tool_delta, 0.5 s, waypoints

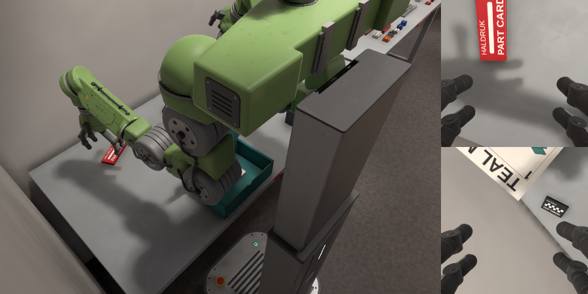R -30 556 1054, -47 76 45, -1 50 -86, 86, tips 18 -51 147, 18 51 147, -18 51 147, -18 -51 147. L -406 762 726, 0 100 0, 96 0 -27, 86, tips 19 51 147, 18 -51 147, -18 -51 146, -18 51 147. Base. Camera 893, -2 73 68, 100 2 0

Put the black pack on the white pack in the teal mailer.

R500501498500500500499t500500500i500500500m500500500r500500500 L499502499500500500501t500500500i500500500m500499500r500501500 B528499499
